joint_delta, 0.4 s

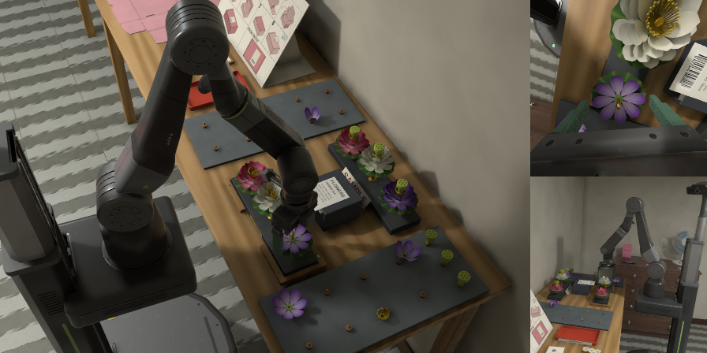R joints 9 32 111 0 37 51, 412 -119 894, 0 0 -100, 86 51 0, 101. Torso joints 466. Base. Camera 65 -868 2060, 23 61 -76, 94 -34 0

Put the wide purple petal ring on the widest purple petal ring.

R544458492500550465489 B500500500
